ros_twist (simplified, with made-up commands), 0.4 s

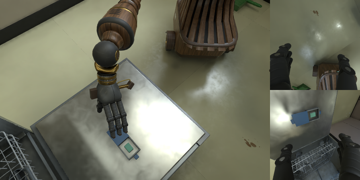R 713 -486 219, 57 -2 -82, 65 62 44, 126, tips 0 -75 145, 23 74 147, 0 74 147, -23 74 147. L 459 237 200, 0 0 -100, 0 -100 0, 126, tips 0 76 145, 23 -74 147, 0 -74 147, -23 -74 147. Camera 902 -369 816, -46 -5 -89, -6 100 -2

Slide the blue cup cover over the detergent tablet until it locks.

right_twist: {linear: {x: 0.000, y: 0.000, z: -0.106}, angular: {x: 0.00, y: 0.00, z: 0.00}}
right_gripper: {position: 0.126}
right_thumb: {thumb_x: 0.000, thumb_y: 0.000, thumb_z: 0.000}
right_index: {index_x: 0.000, index_y: 0.000, index_z: 0.000}
right_middle: {middle_x: 0.000, middle_y: 0.000, middle_z: 0.000}
right_ring: {ring_x: 0.000, ring_y: 0.000, ring_z: 0.000}
left_twist: {linear: {x: -0.001, y: 0.001, z: -0.107}, angular: {x: 0.00, y: 0.00, z: 0.00}}
left_gripper: {position: 0.126}
left_thumb: {thumb_x: 0.000, thumb_y: 0.000, thumb_z: 0.000}
left_index: {index_x: 0.000, index_y: 0.000, index_z: 0.000}
left_middle: {middle_x: 0.000, middle_y: 0.000, middle_z: 0.000}
left_ring: {ring_x: 0.000, ring_y: 0.000, ring_z: 0.000}
